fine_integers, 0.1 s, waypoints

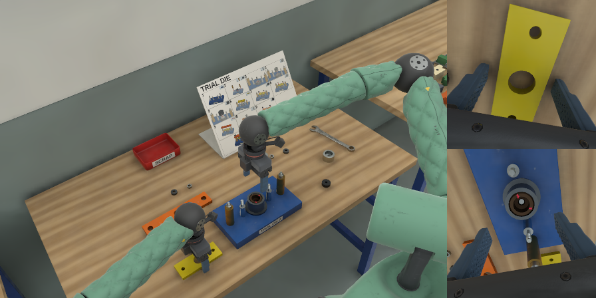R 605 69 170, 0 0 -100, -99 -17 0, 78. L 521 318 14, 0 0 -100, -98 -18 0, 78. Base. Camera -199 479 1147, 68 -27 -68, -42 -91 -7
60511,6876,17019,-23989,20236,-2,7773,52096,31797,1394,24055,-20151,11,7770,0,0,0

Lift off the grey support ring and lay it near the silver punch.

60456,6810,17057,-24140,20143,-26,7826,52062,31764,1429,24162,-20095,-51,7770,6,-8,-10
